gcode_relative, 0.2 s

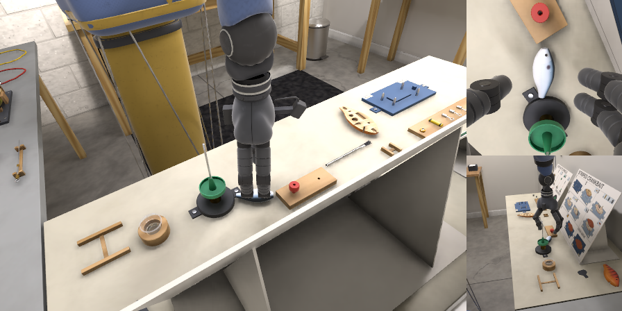R 695 0 85, 0 0 -100, 83 -56 0, 70, tips 0 -47 177, 15 45 178, -15 45 178. Base. Camera 1037 -197 484, -68 30 -66, 48 87 -10

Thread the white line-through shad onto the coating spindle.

G91 G1 X-0.3 Y0.4 Z-0.3 A0.1 B0.0 C0.6 S69.9
